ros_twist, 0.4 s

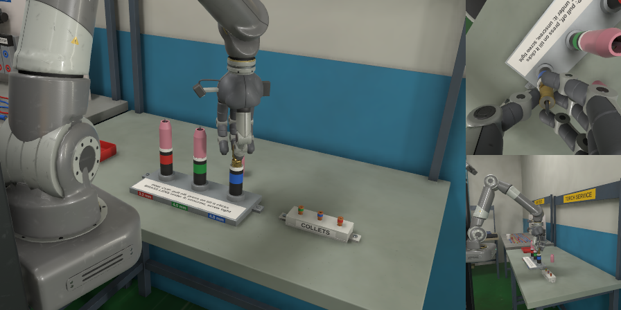R 509 10 152, 0 0 -100, 62 78 0, 16, tips 0 -16 176, 30 6 175, 0 23 179, -30 5 175. Camera -243 -601 570, 70 58 -41, 65 -76 3

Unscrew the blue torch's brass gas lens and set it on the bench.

twist: {linear: {x: 0.007, y: 0.000, z: 0.001}, angular: {x: 0.01, y: -0.01, z: 1.88}}
gripper: {position: 0.000}
thumb: {thumb_x: 0.000, thumb_y: -0.003, thumb_z: 0.000}
index: {index_x: 0.000, index_y: 0.000, index_z: 0.000}
middle: {middle_x: 0.000, middle_y: 0.000, middle_z: 0.000}
ring: {ring_x: 0.000, ring_y: 0.000, ring_z: 0.000}
